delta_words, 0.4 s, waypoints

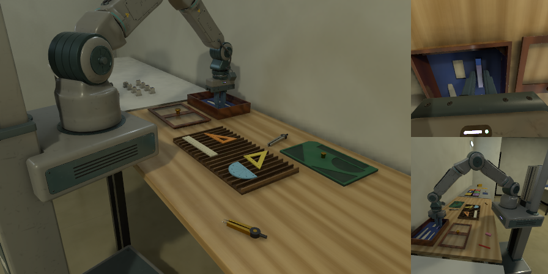R 59 411 1224, 0 100 0, -84 0 -54, 16. Base. Camera 437, 0 41 91, 100 0 0

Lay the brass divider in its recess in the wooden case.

R up 42 near 35 ccw 1 B500500500
